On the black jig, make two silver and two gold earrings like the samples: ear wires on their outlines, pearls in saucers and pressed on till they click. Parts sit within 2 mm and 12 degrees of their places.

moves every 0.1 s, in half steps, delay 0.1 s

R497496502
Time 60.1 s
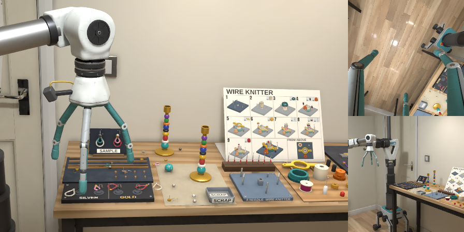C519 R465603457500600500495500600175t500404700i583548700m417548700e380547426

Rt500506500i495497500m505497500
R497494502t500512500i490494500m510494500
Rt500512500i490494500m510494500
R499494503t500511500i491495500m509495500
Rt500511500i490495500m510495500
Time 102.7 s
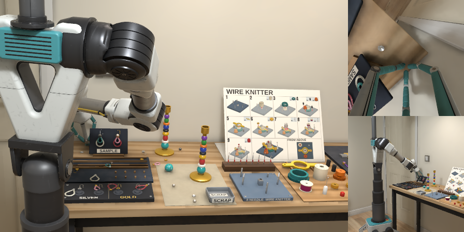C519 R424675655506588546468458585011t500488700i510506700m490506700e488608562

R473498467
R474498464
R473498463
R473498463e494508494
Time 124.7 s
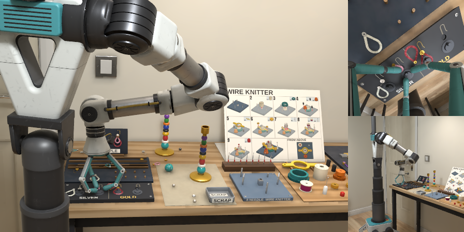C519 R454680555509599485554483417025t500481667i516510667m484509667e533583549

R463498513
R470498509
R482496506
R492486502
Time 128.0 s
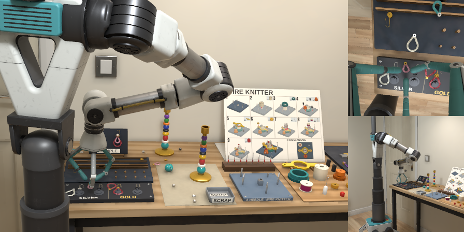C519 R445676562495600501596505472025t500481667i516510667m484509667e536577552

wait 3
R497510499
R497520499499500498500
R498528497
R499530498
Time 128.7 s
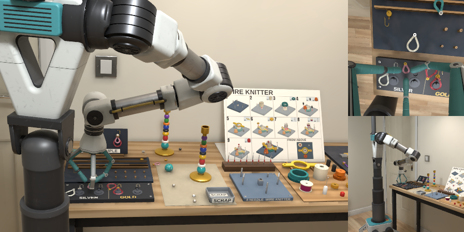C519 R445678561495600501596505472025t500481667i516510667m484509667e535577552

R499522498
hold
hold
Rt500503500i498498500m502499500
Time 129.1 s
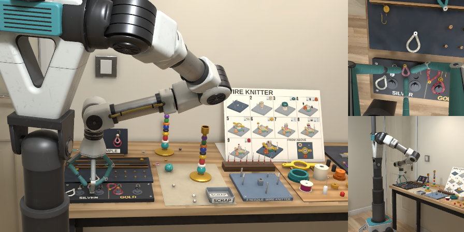C519 R445681561495600501596505472025t500481667i516510667m484509667e534579552

Rt500505500i496497500m504498500
hold
Rt500504501i496498501m504498501
Rt500504501i496498501m504498501
Rt500499500i500500501m500500501
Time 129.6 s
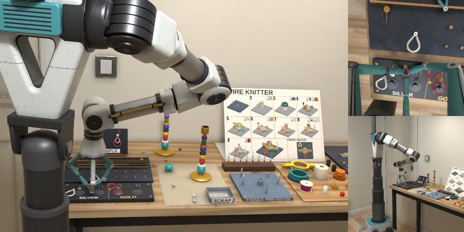C519 R445681561495600501596505472016t500486667i512507667m488507667e534579552

Rt500501498i497498498m503498498
Rt500503498i495497497m504497497
hold
Ri496498498
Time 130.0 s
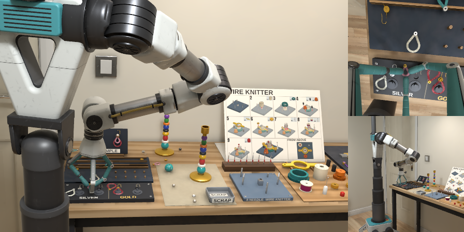C519 R445681561495600501596505472014t500487666i512506667m488507667e534579552

hold
hold
R499486498
R503472498
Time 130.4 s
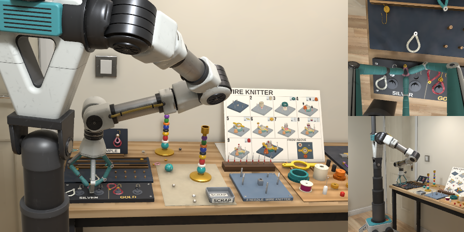C519 R445681561495600501596505472014t500487667i512507667m488507667e534579552

R531462493502506499500
R563460488502512499500
R599466483500518500500
R618474479500522500500
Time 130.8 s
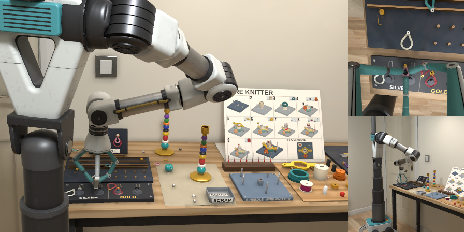C519 R451676561496600502595505469014t500487667i512507667m488507667e539576550

R604490480500520500500
R577502484500516500500
R543506490
R520504495
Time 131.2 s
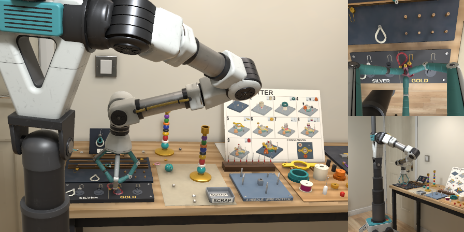C519 R467675558495600502591505459014t500487667i512507667m488507667e552570538

hold
hold
hold
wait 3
R496500498500496500500
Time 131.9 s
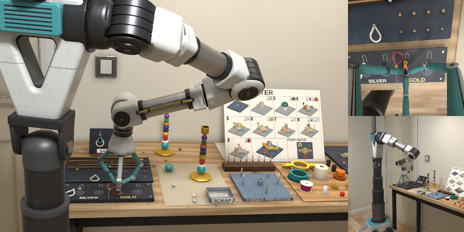C519 R469675558496600502591505458014t500487667i512507667m488507667e554569536

R497502499500492500500
R499510498500490500500
R499518498
R499522498t500503497m505499498
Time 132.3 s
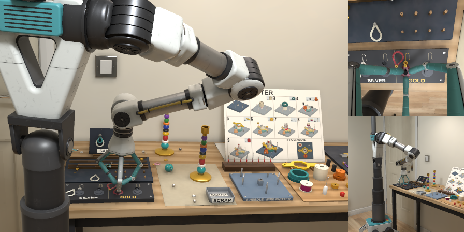C519 R469676558495600502592505462014t500487667i512507667m488507667e554569537

R497524499
R497516499
hold
hold
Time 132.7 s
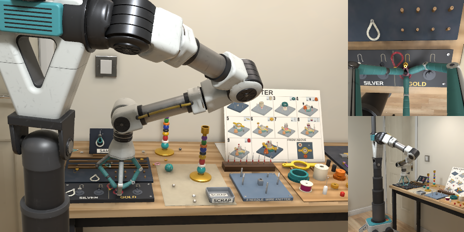C519 R469680558495600502593505462014t500487666i512507667m488508667e553571537

hold
Rt500502499i497498498m503498498
Rt500501500i499499500m501499500
Rt500499500i501500500m499500500
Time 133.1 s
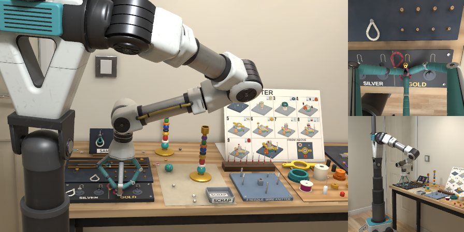C519 R469680558495600502593505462014t500487666i512507667m488508667e553571537

Ri501501500m499501500
Rt500498500i502501500m498502500
Rt500496500i504502500m496502500
Ri503502500
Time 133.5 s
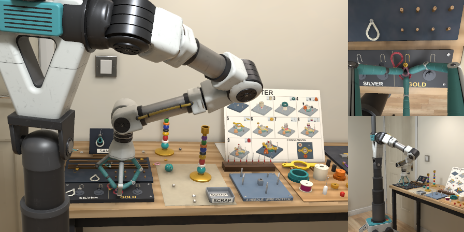C519 R469680558495600502593505462018t500485666i513508667m487509667e553571537

Rt500498500
R496496498
R496484498
R493470497499502498500t500500501
R479460492498510497500t500499501
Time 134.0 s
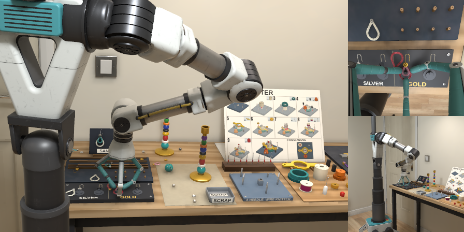C519 R469679558495600502593505462024t500483666i516509667m484510667e553571537

R456458484494520494500t500499501
R424466473490536492500
R398478465486548488500
R381486461485556483500
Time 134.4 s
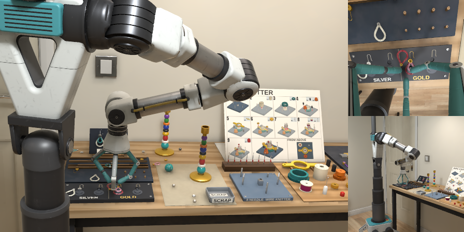C519 R464674556498600500589502454024t500482667i516509667m484510667e550572541

R376488460484558481500
R378490459487558482500
R388492460490554483500
R411500467492542486500
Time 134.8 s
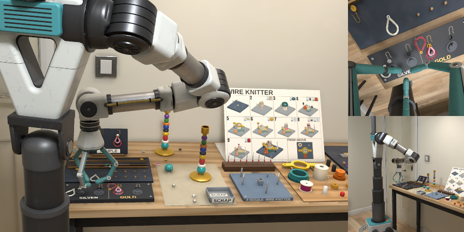C519 R444672549506599490568489427024t500482667i516509667m484510667e527585553

R436508475494530490500
R463510485496518493500
hold
hold
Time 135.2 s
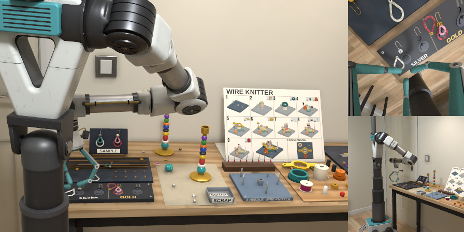C519 R435673545509599486555483418024t500482667i516509667m484510667e518590554

hold
hold
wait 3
R501512497
R502528496
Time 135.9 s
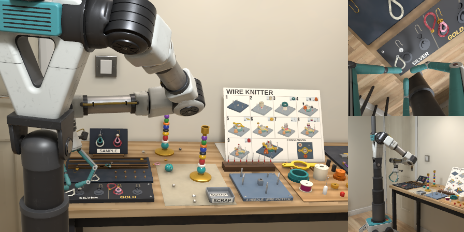C519 R434673545510598485553482417024t500482667i516509667m484510667e517590554

R502538496
R502538496
R500526496
R497514495
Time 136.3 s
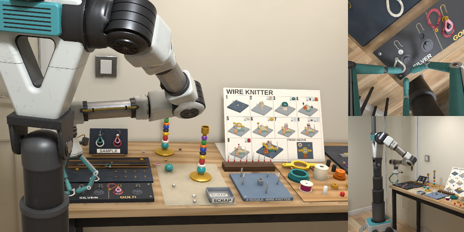C519 R434678544510598485553482417024t500482667i516509667m484510667e517592553

R490504494
R481500492
R475498489
R471498487
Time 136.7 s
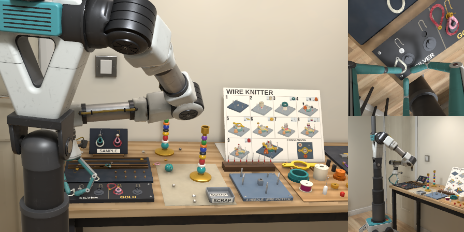C519 R433680543510598485553482417024t500482667i516509667m484510667e516593553

R478498490
R487496494
R492486498
R495474499
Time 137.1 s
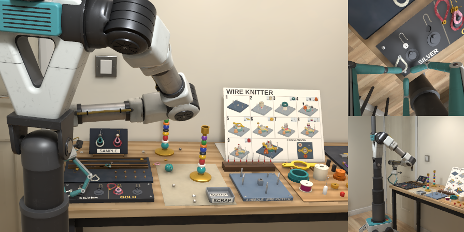C519 R430680542510598485553482417024t500482667i516509667m484510667e513594553

R496464500
R496462500
R498470501
hold
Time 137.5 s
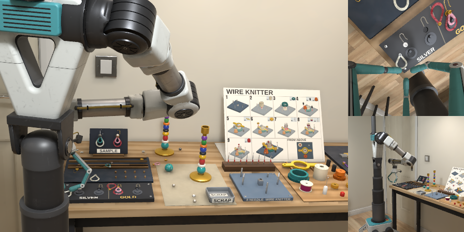C519 R430675542509598485553483417024t500482667i516509667m484510667e513593554

R497492499
hold
hold
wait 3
R497484499
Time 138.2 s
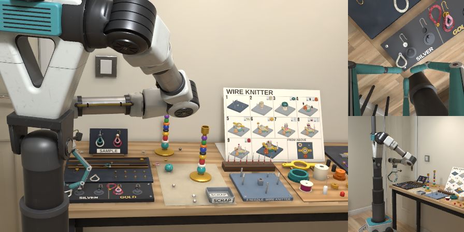C519 R430673543510598485553482417024t500482667i516509667m484510667e513592555

R497472499502504499500t500497500i503501500m497501500
R497468502503520498500t500495500i504502500m496502500
R498474504509544495500
R498486504512570493500
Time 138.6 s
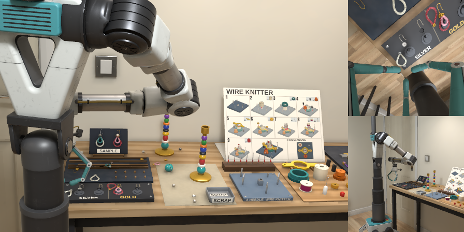C519 R429670543509599486549483414031t500478667i519511667m481511667e514591556

R499494505515592491500
R498500504515604491500
R497502507517612490500
R497504507515614491500
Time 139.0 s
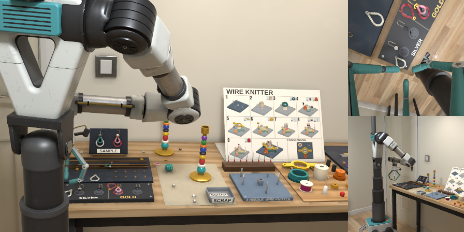C519 R429669544508599489503489401033t500477667i520511667m480512667e515596551

R497504507516616492500e501552436
R499504505516616492500
R499504505516616495500
R499504505516614495500
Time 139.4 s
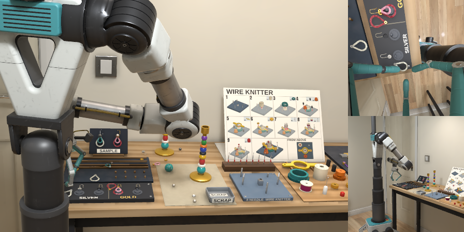C519 R429670546506600493443498418033t500477667i520511667m480512667e515604542

R499504505515614498500
R499506505513610499500
R499512505512600500500
R499524503509574499500
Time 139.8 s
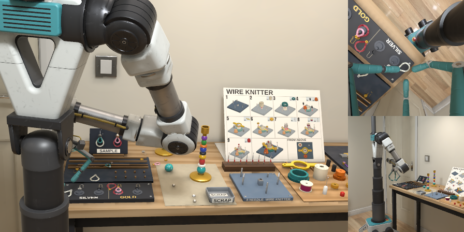C519 R429671547504600498406503465033t500477667i520511667m480512667e514611531

R498534501507548500500
R497530499504524500500
hold
hold
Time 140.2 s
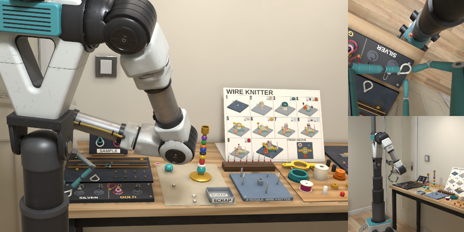C519 R429675548504600500400504492033t500477667i520511667m480512667e513615524

hold
hold
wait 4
R499506498500490500500
R499512498500484500500
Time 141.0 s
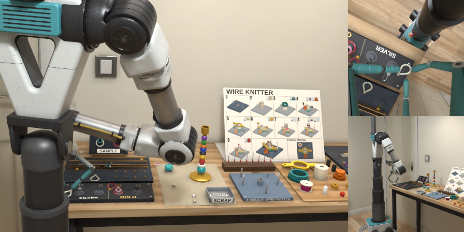C519 R429676548504600500400504492033t500477667i520511667m480512667e513615523

R499524498500484500500
R499528498
R499524498
hold
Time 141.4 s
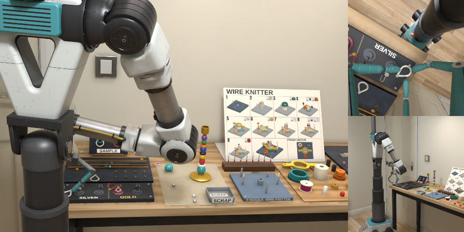C519 R429679548504600500401504485033t500477667i520511667m480512667e513615524

R498506497500498500500
Rt500502500i498499500m502499500
Rt500505500i496498500m504498500
R499498498i496498500
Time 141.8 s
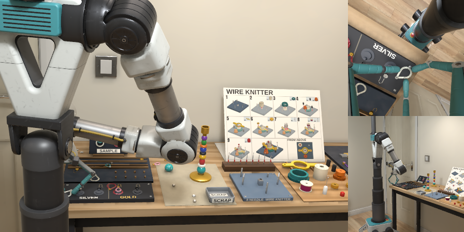C519 R429681548504600500401504484031t500478667i519511667m481511667e514615523

Rt500504500i496498500m504498500
Rt500504500i500500501m499500500
Rt500501499i499499499m501499499
Rt500503498i495497497m504497497
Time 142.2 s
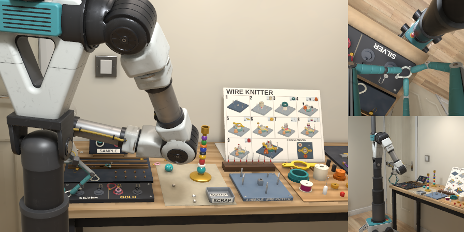C519 R429681548504600500401504484025t500482668i517510668m483510668e514615524

Rm505497498
hold
hold
R497484499
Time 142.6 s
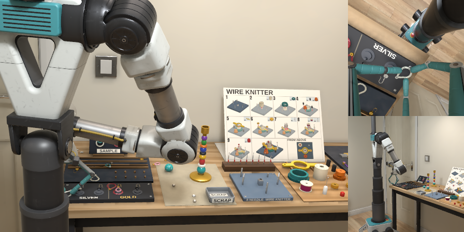C519 R429681548504600500401504484025t500482667i517509668m483510667e514615524

R500470500502498499500
R509462504502480499500m506498498
R524462509500460500500
R539468514500438500500i494497497
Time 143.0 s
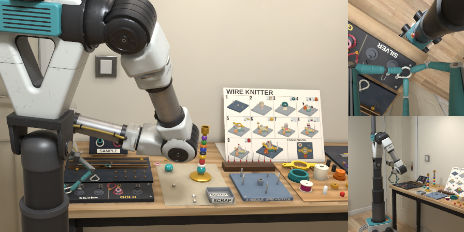C519 R430677548504600501402504479025t500482667i517509668m483510668e514614524

R547476516500426500500m506498497
R542490517500432500500
R532502511499448498500
R517506506499470498500
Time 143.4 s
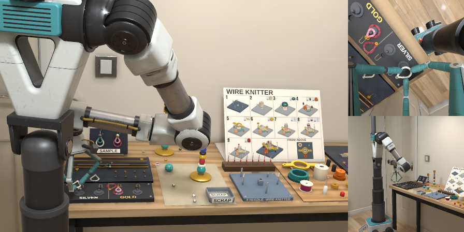C519 R437674551503600502416504446025t500482667i517509668m483510667e522607530

hold
hold
R499500498500498500500
hold
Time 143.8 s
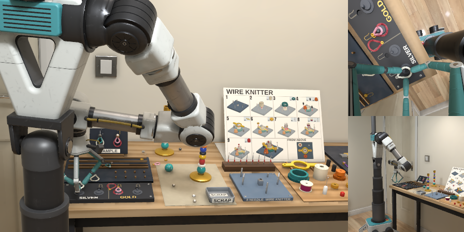C519 R438675551503600502422504438025t500482667i517509668m483510667e525605532

hold
hold
R497498499
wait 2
R497506499
R496512498
R498520497
R498522497
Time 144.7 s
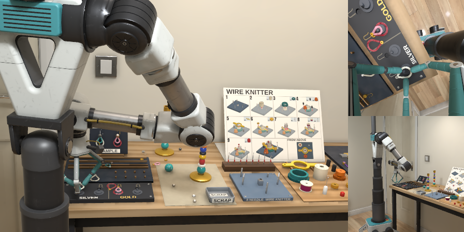C519 R438676551503600502422504438025t500482667i517509668m483510667e525605532

R499522498
R499520498
R497514499
hold
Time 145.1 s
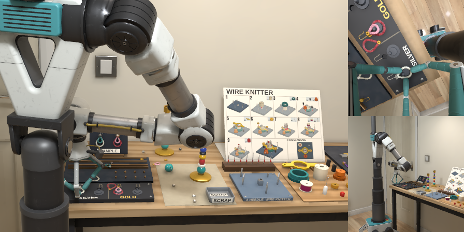C519 R438679551503600502422504438025t500482667i517509668m483510667e525605531

hold
hold
Rt500502499i493498497
hold
Ri495499498m505499498
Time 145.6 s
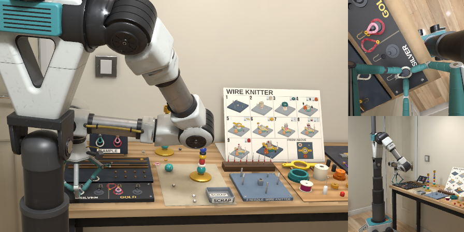C519 R438680551503600502422504438025t500482667i517509668m483510667e525606531

Rt500501500i498499500m502500500
Rt500500499i501499500m499500500
Rt500499500i502500500m498500500
Rt500498500i503501500m497501500
